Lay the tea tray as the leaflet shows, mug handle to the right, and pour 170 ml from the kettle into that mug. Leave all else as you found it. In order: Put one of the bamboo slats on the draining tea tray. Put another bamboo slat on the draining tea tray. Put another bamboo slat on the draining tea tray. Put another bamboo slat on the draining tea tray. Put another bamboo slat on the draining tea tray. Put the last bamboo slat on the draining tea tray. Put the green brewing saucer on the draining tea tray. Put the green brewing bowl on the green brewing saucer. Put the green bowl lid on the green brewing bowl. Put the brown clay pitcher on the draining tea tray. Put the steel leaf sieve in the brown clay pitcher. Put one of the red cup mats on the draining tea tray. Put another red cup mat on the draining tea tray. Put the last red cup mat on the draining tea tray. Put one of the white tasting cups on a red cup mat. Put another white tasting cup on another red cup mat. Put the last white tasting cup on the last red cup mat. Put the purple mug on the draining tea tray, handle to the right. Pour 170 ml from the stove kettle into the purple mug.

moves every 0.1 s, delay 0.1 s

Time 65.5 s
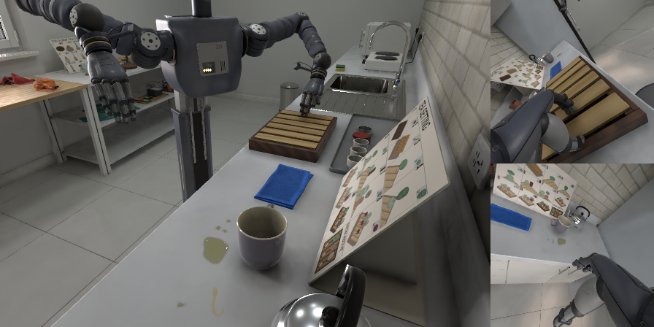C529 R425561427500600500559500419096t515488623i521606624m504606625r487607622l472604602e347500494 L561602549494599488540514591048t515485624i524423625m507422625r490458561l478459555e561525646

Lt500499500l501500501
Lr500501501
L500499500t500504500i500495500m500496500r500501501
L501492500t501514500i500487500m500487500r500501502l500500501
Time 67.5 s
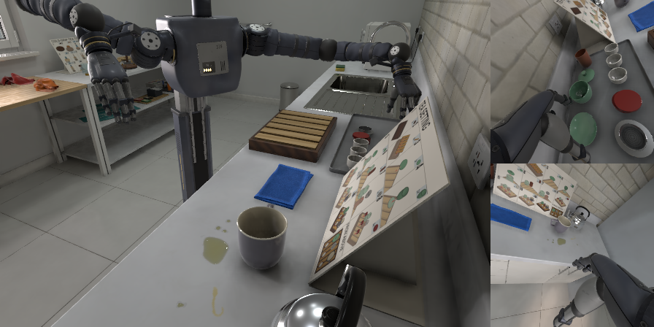C529 R425561427500600500559500419096t515488623i521606624m504606625r487607622l472604602e347500494 L637594510498600499489500599096t515510624i524400626m507395625r490459566l479461560e588550595

L505524499
L501512500500500499500
hold
L500500500
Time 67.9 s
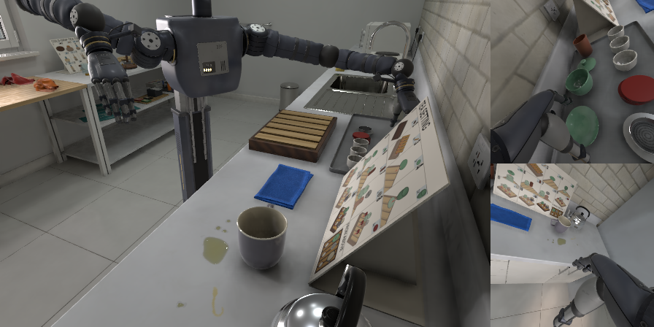C529 R425560427500600500559500419096t515488623i521606624m504606625r487607622l472604602e347500494 L640605508499600500489500599096t515510624i524400626m507395625r490459566l479461560e587555590

hold
hold
hold
L499507500
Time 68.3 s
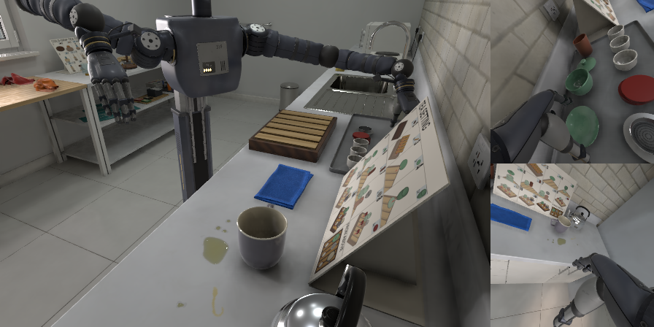C529 R425561427500600500559500419096t515488623i521606624m504606625r487607622l472604602e347500494 L640605508500600500489500599096t515510624i524400626m507395625r490459566l479461560e587555590

L499514499t500497501i500500499m500504500
L499516499t500489501i500508499m500512500
L500513499t500494501
L500507500t500496500m500505500
